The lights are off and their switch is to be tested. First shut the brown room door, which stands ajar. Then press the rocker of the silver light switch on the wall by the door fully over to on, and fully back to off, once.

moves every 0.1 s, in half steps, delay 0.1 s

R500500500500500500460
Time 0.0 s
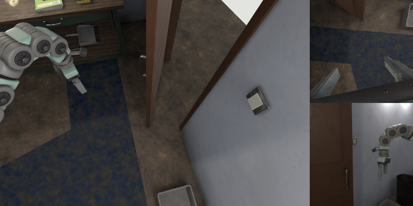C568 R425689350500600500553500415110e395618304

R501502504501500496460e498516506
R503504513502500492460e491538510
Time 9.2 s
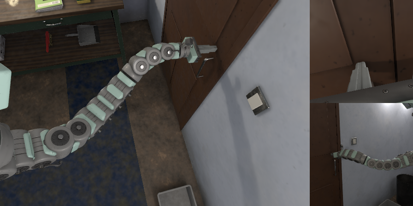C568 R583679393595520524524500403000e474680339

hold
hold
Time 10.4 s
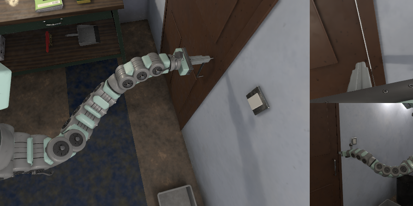C568 R572674372595517525526501403000e457687333

R516468394501502490500
R521468392503502490500
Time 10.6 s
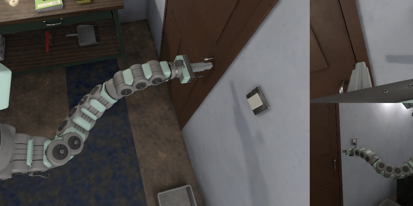C568 R572671361596514525525500403000e455686330

R522470394502502492500
R522466392502502492500
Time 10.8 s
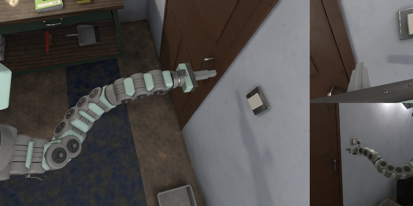C568 R575668350596511525525500403000e454685326

R524466395502500492500
R523468398500500492500
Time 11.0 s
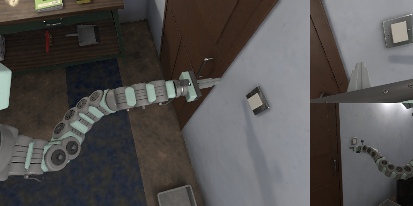C568 R577664339597508525525501403000e455683322

R526468401500500492500
R528470410502500492500
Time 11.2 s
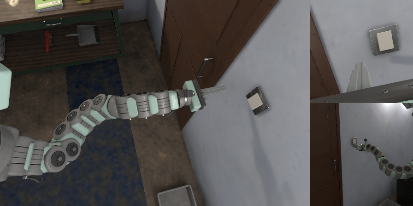C568 R579661328597505525525500403000e459683318

R530474419502502494500
R526480434501500496500
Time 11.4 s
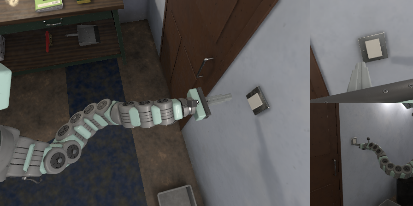C568 R583658319597502525525500403000e463684312

R518484455501500496500
R512492470
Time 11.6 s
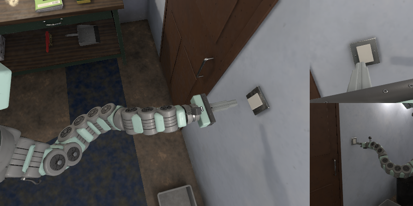C568 R585656312597501525525500403000e467684308

R506498487
Re532550471
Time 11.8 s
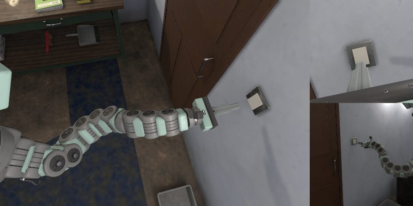C568 R586655310597500525525500403000e469684305

hold
hold
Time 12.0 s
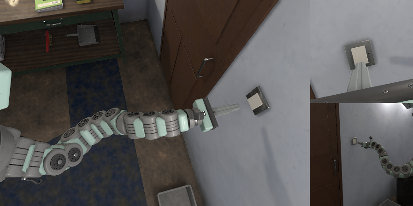C568 R586656310597501525525500403000e471687304

hold
hold
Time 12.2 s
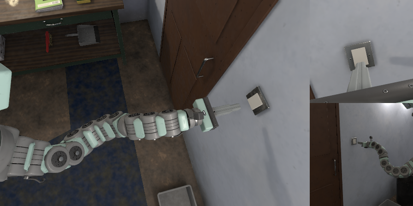C568 R586655310597500525525500403000e473691301

hold
R510502501
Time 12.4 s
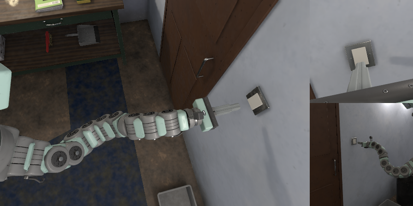C568 R586655310597500525525500403000e473691301

R519506505
R535510509
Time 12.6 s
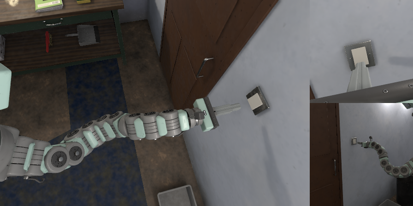C568 R587655310597500525525500403000e474691301

R546514514
R546514512
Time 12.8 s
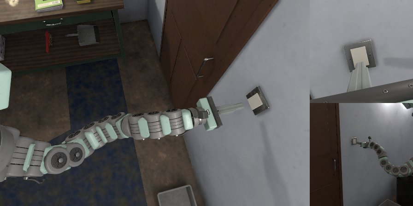C568 R591656311597500525525500403000e476691300

R541510511
R530502506
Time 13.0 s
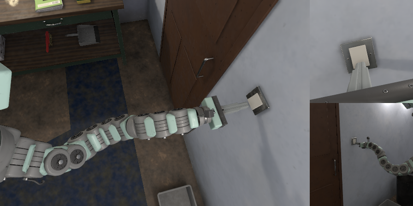C568 R596658313597500524524500403000e479690298

R521502506
R512502503
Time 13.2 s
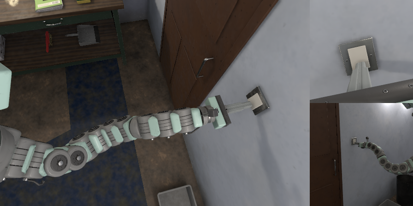C568 R599658313597500525525500403000e482690297

R508500502
R508500502
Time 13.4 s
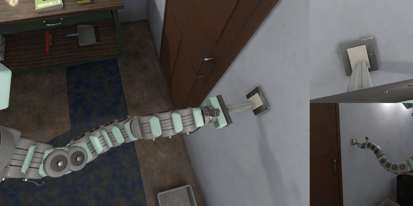C568 R600658314597500525525500403000e483689296

R510498503
R508498502
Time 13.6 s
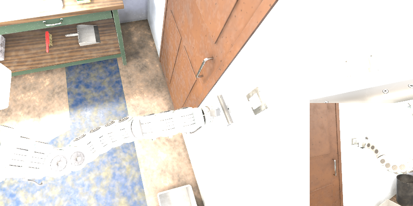C568 R601658314597500525525500403000e483689296

hold
R508500502
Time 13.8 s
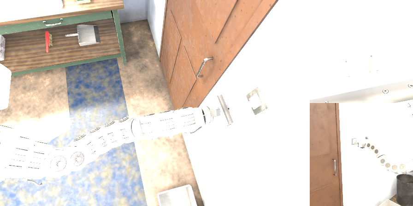C568 R601658314597500525525500403000e484689296

hold
hold
R502500501
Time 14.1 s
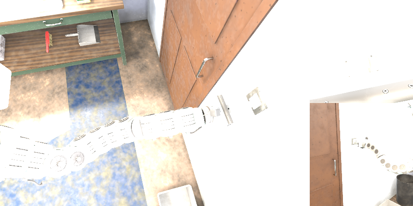C568 R601658314597500525525500403000e484689296

R496498499
R485496496
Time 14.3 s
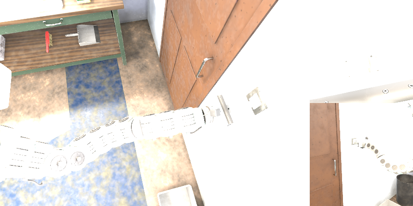C568 R601658314597500525525500403000e483689296

R477492494
R479478494
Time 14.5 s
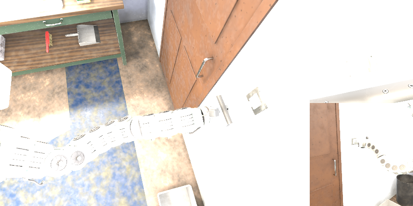C568 R599657313597500525525500403000e483689296

R486466496
R498458501
